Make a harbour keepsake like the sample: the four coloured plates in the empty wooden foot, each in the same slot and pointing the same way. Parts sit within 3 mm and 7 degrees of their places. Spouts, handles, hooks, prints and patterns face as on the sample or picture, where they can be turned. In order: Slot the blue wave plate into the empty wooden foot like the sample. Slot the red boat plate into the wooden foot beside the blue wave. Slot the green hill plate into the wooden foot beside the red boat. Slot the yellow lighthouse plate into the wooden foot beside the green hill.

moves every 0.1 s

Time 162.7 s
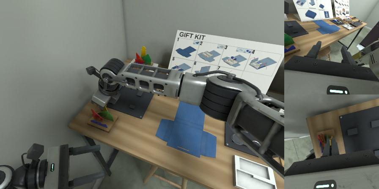C546 R460611339463592515538500592003e545554300 L472604284591528532532503405065e396576201 E500546

R500502500500500500513
R500501500
hold
hold
R500498500
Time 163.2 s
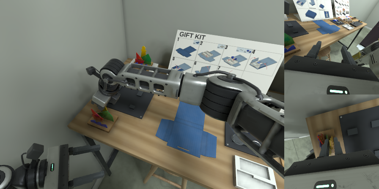C546 R460611339463592515538500592016e545554300 L472604284591528532532503405065e396576200 E500546

R500495500
R500490500500500500540
R501478500500500500540
R504468498500500500538
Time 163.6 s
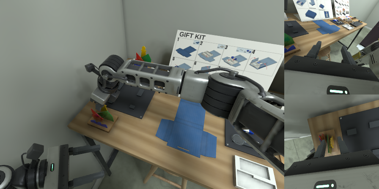C546 R460606339463592515538500592053e546552300 L472604284591528532532503405065e396576200 E500546

R512465493
R519467488
R525472485
R526478484
